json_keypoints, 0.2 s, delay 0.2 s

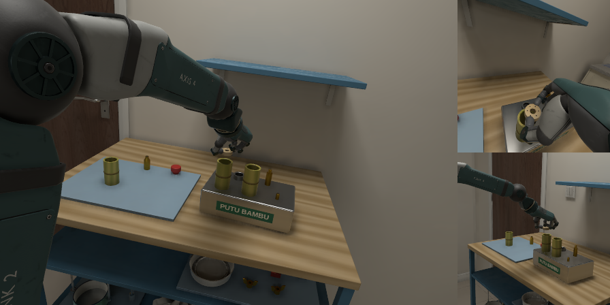R 644 65 184, 24 42 -87, 87 -50 0, 16, tips 17 25 107, 17 67 108, 6 44 63. Camera 39 -225 458, 84 39 -37, 46 -88 12
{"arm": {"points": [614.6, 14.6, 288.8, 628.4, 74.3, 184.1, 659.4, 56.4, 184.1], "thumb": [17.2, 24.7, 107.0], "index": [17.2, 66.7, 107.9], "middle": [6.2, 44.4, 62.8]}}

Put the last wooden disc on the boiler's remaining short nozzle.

{"arm": {"points": [613.3, -78.1, 284.2, 642.2, -26.6, 179.2, 658.3, -39.8, 179.3], "thumb": [16.9, 30.8, 104.4], "index": [18.4, 58.2, 104.5], "middle": [6.3, 43.9, 63.1]}}
